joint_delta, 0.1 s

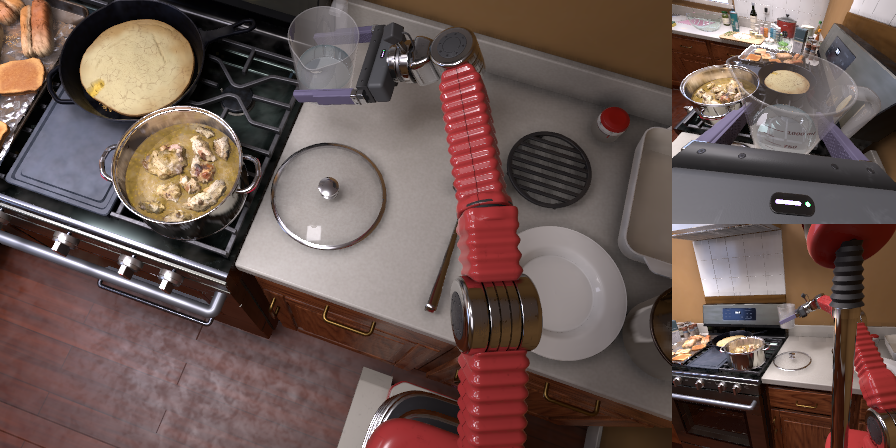R joints -23 49 45 64 71 95, 678 527 257, -6 90 -43, 100 6 0, 116. Camera 118 287 1123, 31 11 -94, 33 -94 0

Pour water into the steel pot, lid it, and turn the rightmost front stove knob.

R458496504496466517490
